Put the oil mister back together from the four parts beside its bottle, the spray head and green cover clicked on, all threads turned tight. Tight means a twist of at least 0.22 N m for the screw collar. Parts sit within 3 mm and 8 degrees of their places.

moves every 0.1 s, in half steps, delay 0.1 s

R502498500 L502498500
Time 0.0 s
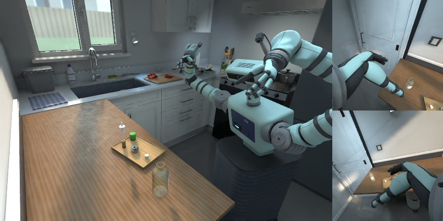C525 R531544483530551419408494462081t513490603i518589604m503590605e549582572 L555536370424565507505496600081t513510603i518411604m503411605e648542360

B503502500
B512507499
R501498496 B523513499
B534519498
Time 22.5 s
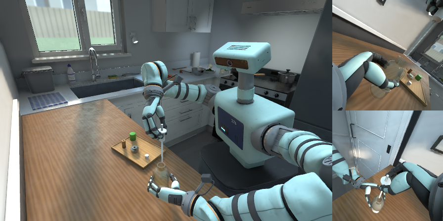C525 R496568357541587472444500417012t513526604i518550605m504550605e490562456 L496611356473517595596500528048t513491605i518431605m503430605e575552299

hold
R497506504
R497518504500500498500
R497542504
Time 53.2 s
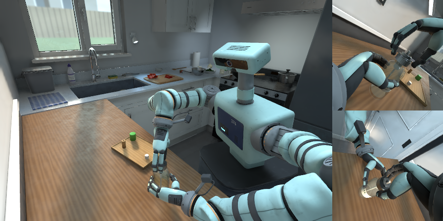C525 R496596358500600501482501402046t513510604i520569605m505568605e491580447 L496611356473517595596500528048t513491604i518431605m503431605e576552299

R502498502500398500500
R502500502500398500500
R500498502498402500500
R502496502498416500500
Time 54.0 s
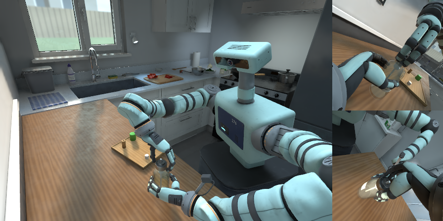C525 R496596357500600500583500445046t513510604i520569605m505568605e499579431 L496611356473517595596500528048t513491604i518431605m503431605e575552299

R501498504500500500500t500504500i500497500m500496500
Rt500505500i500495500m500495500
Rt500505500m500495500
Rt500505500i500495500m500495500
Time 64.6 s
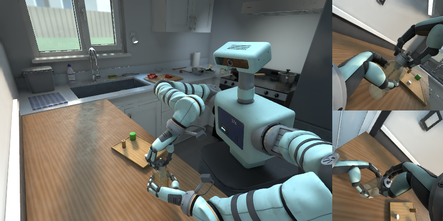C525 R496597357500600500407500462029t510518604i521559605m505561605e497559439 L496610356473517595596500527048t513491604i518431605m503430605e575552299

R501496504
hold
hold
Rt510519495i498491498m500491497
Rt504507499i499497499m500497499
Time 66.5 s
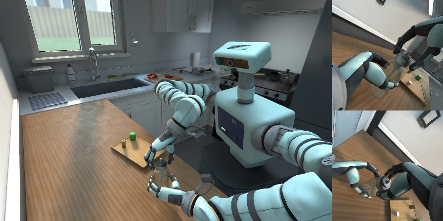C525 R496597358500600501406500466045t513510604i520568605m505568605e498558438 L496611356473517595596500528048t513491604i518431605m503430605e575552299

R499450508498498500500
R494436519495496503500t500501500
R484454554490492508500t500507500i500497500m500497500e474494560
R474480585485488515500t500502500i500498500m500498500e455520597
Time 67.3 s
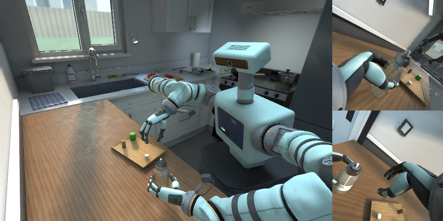C525 R487589380484597481413477456031t513519604i520563605m505563605e489561465 L496611356473517595596500528048t513491604i518431605m503430605e575552299

R477572565509490498500t500495500i501501500m500501500
R477574557524490480500i500501500
R478566551529492477500t499494501
R481556547526494479500
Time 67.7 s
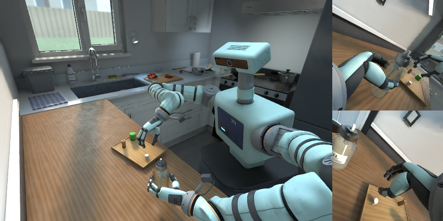C525 R482605394490599488416485447033t513518604i520563605m505563605e486575482 L496611356473517595596500528048t513491604i518431605m503430605e575552299

R487536534517496485500
R492520521510498492500
R498508512
R501500504502500498500
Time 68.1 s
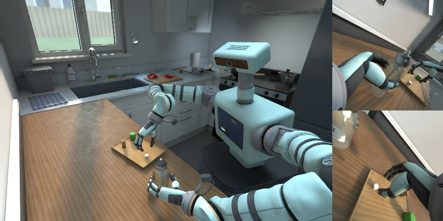C525 R479613401500600500417500444035t513516604i520563605m505563605e487577488 L496611356473517595596500528048t513491604i518431605m503430605e575552299

hold
hold
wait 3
R500498500
hold
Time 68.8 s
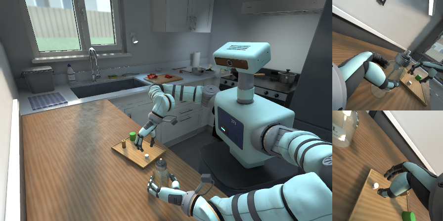C525 R479613401500600500417500444035t513516604i520563605m505563605e487577488 L496611356473517595596500528048t513491604i518431605m503430605e575552299

hold
R502496500
hold
R502504500
R502518500500502500500
R502532498t500502500
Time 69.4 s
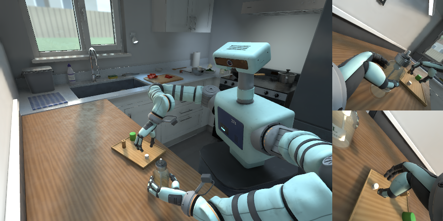C525 R479613401500600500417500444035t513516604i520563605m505563605e487578487 L496611356473517595596500528048t513491604i518431605m503430605e575552299

R502538498t501508499i500497500m500497500
R502536500t500502500i500498500m500499500
R502526502t500504500m500498500
R502514502t501511498i500494499m500495499
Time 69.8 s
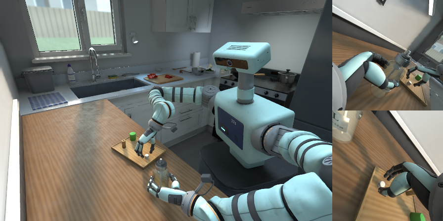C525 R479621400500600500417500445029t513520604i520561605m505562605e487583487 L496611356473517595596500528048t513491604i518431605m503430605e575552299

Rt500501500i500499500m500499500
Rt500497500
Rt499498501i500500501m500499501
Rt499502501i500496501m500496501
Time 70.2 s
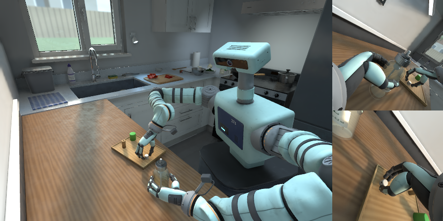C525 R479623400500600500417500445024t513523604i520559605m505560605e487584487 L496611356473517595596500528048t513491604i518431605m503430605e575552299

Rt500503500i500496500
Rt500504500i500494500m500495500
Rt500504500i500494500m500494500
Ri500495500m500494500
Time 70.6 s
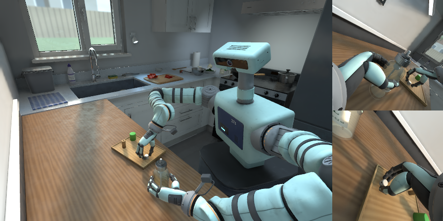C525 R479623400500600500417500445019t513524604i520555605m505556605e487584487 L496611356473517595596500528048t513491604i518431605m503430605e575552299

Rt500504500i500494500m500495500
Rt500499500i500499500m500494500
Rt500506498i500496498m500497498
Rt502515495i499492497m499494497
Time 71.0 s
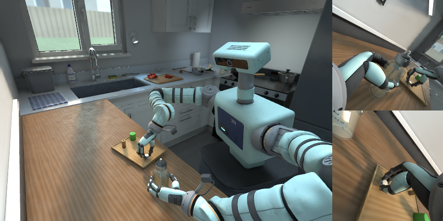C525 R479623400500600500417500445013t513526605i520551606m506551606e487584487 L496611356473517595596500528048t513491604i518431605m503430605e575552299

Rt502523491i498490496m499492495
Rt502518494i498492498m499494497
Ri498491497m500493497
hold
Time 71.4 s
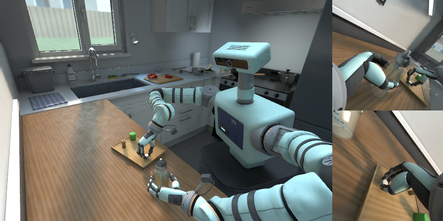C525 R479623400500600500417500445009t513528604i520551605m505550605e487584487 L496611356473517595596500528048t513491604i518431605m503430605e575552299

Rt502517494i498489496
hold
Rt502518493m500492496
R502496500
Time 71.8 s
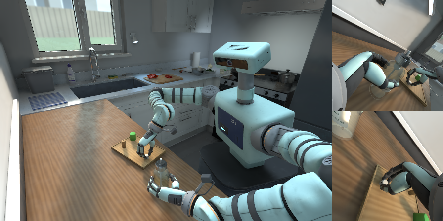C525 R479623400500600500417500445009t513528604i520550606m505550605e487584487 L496611356473517595596500528048t513491604i518431605m503430605e575552299

R502486500t502519493m500491496
R502470502i498488496m499491496
R502448500
R503428496500498500500
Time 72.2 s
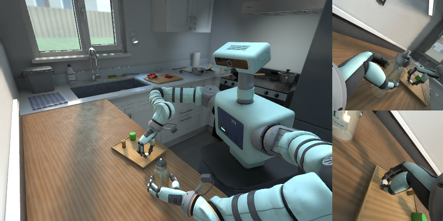C525 R479620400500600500417500445009t513528604i521550606m506550605e487582487 L496611356473517595596500528048t513491604i518431605m503430605e575552299

R508416481500488500500t503520492
R515414464500476500500
R520418449500468500500e496476456
R524422437498460500500t503521492i496488495
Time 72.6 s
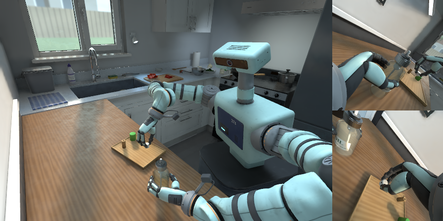C525 R481604396500600501422500437009t513528604i521550606m505549605e487572483 L496611356473517595596500528048t513491604i518431605m503430605e575552299

R528430428498456500500t503522491i496487495m500490495
R531440424500452500500
R531458420500450500500
R532476419498448500500
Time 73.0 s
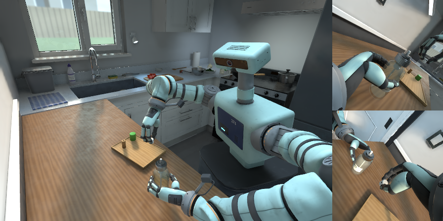C525 R487588380500600501447501415009t513528604i520550606m505549605e487568469 L496611356473517595596500528048t513491604i518431605m503430605e575552299

R531492420498450500500
R530500426498454502500
R523504445498466502500
R514504468498478500500
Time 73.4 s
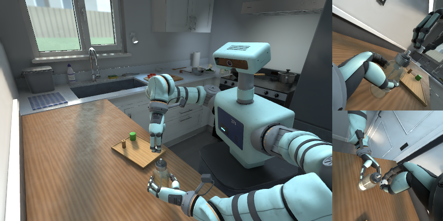C525 R494586362500600501483501402009t513528604i520550606m505549605e490571452 L496611356473517595596500528048t513491604i518431605m503430605e575552299

R507500487498490500500
hold
R502498502498500502500
hold
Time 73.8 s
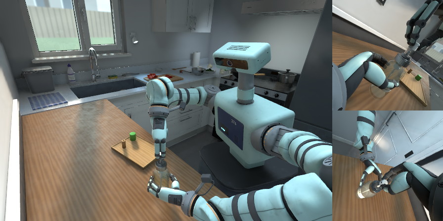C525 R496586357500600500493500400009t513528604i520550606m505549605e491572447 L496611356473517595596500528048t513491604i518431605m503430605e575552299

hold
hold
hold
Lm501513497
R501496504
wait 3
R501500504498500500500e500516498
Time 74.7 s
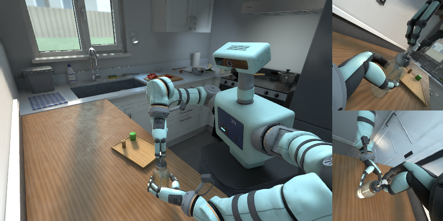C525 R496586358500600500493500400009t513528604i520550606m505549605e491573448 L496611356473517595596500528048t513491604i518431605m504430605e575552299

R501504504496500499500e498520502
R501508504494500499500
R501508504
R500508502
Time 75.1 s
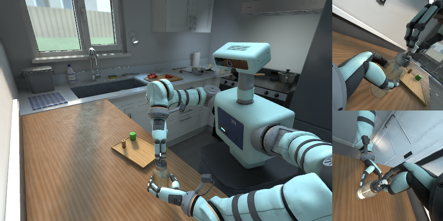C525 R496588358500600497493497400009t513528604i520550606m505549605e490576448 L496611356473517595596500528048t513491604i518431605m504430605e575552299

R500512502i497486494
R502516502
R502518502
R500522502
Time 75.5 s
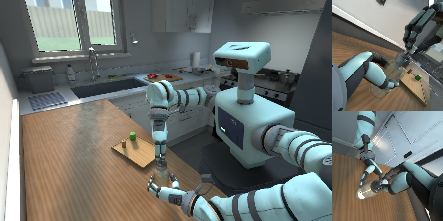C525 R496589358500600496492496400009t513528604i519551606m505549605e490577449 L496611356473517595596500528048t513491604i518431605m504430605e575552299

R500524502i499487495
R500524502
R500520502
hold
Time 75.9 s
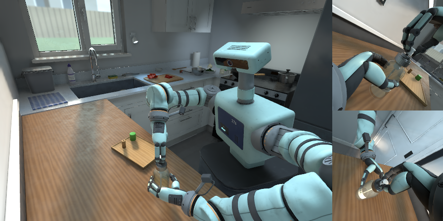C525 R496591358500600496493496400009t512528604i520550605m505549604e490578449 L497611356472517595596500528048t513491604i518431605m504430605e575552299

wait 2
R500516502
R500512502
R502506502
R502500502
R502496502
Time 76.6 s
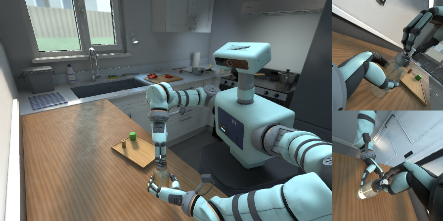C525 R496590358500600496492496400009t513529604i521550605m505550605e490578449 L496611356472517595596500528048t513491604i518431605m504430605e575552299

R502496502
R502496502
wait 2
Rt501512496i499494498m500495498
Rt500501500i500499500m500499500
Rt500499500i500501500m500501500
Rt500498500i500502500m500502500
Ri500502500m500502500
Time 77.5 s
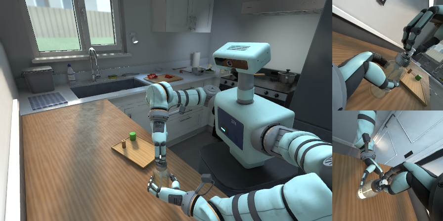C525 R496590358500600497493497400012t512526605i521552606m505551605e490577449 L496611356473517595596500528048t513491604i518431605m504430605e576552299

Rt500498500i500503500m500503500
Rt500493500i499507500m500508500
hold
hold
hold
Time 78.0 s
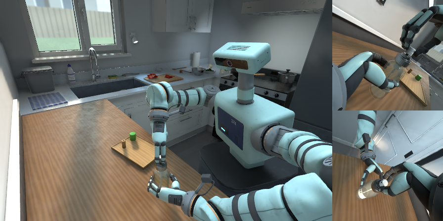C525 R496590358500600497493497400024t512521604i520558606m505558605e490577449 L496611356473517595596500528048t513491604i518431605m504430605e576552299

hold
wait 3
R501484504
R499470508t500499500i500501500m500501500 Lt502465491m500513498
R487464534492504509500
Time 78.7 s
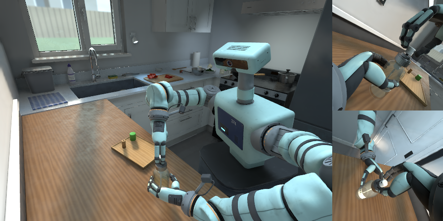C525 R496589358501600497493497400028t512519604i520560606m505560605e490577449 L496611356473517595596500528048t513491604i518431605m504430605e575552299

R475466565484508517500t500498500i500502500m500502500
R467480587480512521500
R461500598479514525500t501498500i500502500m500502500e486546605
R458514602479514525500t501497500i500502500m500502500e497564611
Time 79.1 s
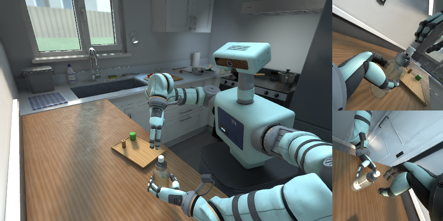C525 R490583370489599487488485402031t512518604i520561606m505562605e487577463 L496611356473517595596500528048t513491605i518431605m504430605e575552299

R458524602477514524500e509572614
R460530602477514522500t500497500i500503500m500503500e523578614
R460534600480514519500m500502500
R459536596488514510500t500497500i500503500m500503500
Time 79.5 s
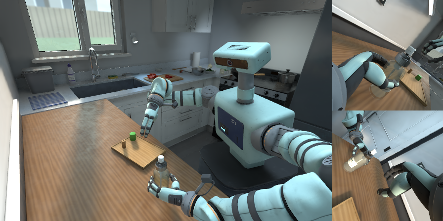C525 R480587391470591472482465408036t513515604i520564606m505564605e488592488 L496611356473517595596500528048t513491605i518431605m504430605e575552299

R458540594498514500500t500498500
R456542591509514487500t500497500i500503500m500503500
R457544587517514475500m500502500e529492561
R455544585520512467500t500497500i500503500m500503500
